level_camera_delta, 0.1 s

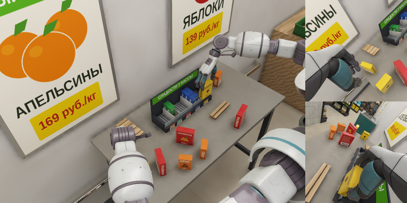R 259 1170 1315, -1 100 -2, -74 -2 -67, 78, tips 22 8 154, 34 107 155, 9 106 154. L -180 1066 781, 0 100 0, 41 0 -91, 20, tips 21 -38 153, 34 -78 154, 9 -79 155. Base. Camera 1338, -4 70 71, 100 5 0

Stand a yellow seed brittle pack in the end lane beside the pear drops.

R470501535499500502485t500513500i500495500m500491499 L499500500500500500499t500500500m500500500 B500500500
